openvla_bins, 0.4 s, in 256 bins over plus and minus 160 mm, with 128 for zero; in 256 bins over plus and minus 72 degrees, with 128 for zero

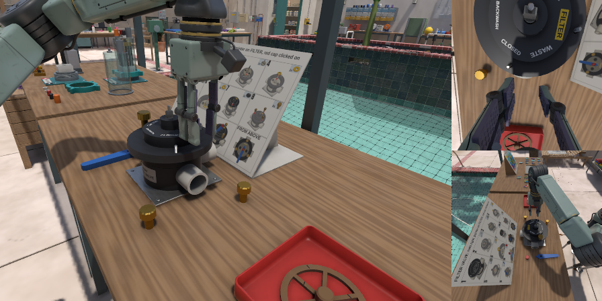R -45 -39 478, -5 89 45, 70 -29 65, 37. Camera 331, 3 -89 -45

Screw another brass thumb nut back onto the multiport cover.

174 165 140 130 76 101 79
